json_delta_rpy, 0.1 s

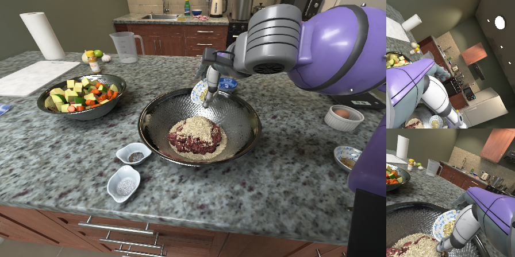R 452 -319 147, 35 7 -93, 83 -48 28, 85, tips 16 0 124, 21 106 124, 3 96 126, -14 121 117. L 427 40 418, -12 -99 9, -99 13 9, 96, tips 15 12 123, 21 -106 124, 4 -106 125, -13 -107 122. Camera 166 -53 361, 58 -47 -67, -63 -78 0

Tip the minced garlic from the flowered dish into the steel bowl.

{"right": {"position": {"x": 0.7, "y": 1.8, "z": -0.9}, "rotation": {"roll": -3.9, "pitch": 1.6, "yaw": 0.6}, "grip": 0.73}}
